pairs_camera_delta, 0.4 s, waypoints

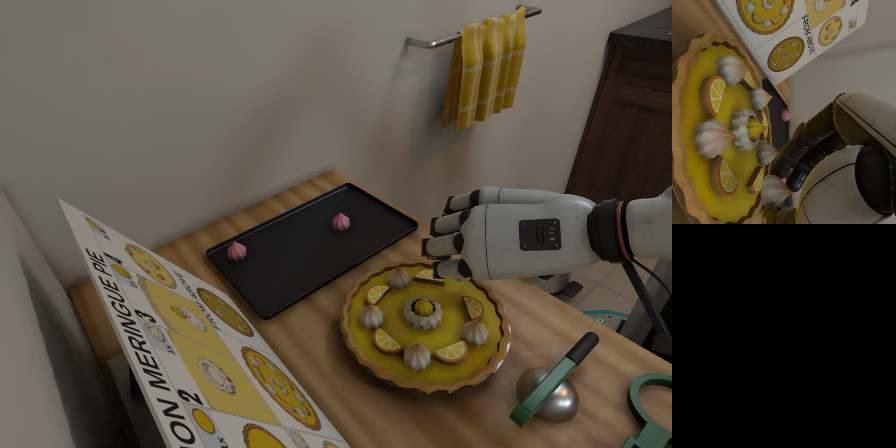R 181 59 611, -13 19 97, -99 -6 -12, 27, tips 19 43 176, 30 92 178, 6 90 178, -18 86 173, -39 88 155. Camera 1370, -6 -80 -60

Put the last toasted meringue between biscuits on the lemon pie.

position x=+1 y=+12 z=+11 grip=-15 thumb thumb_x=+1 thumb_y=+4 thumb_z=-1 index index_x=+0 index_y=-4 index_z=-1 middle middle_x=+0 middle_y=+0 middle_z=+0 ring ring_x=+0 ring_y=+0 ring_z=+0
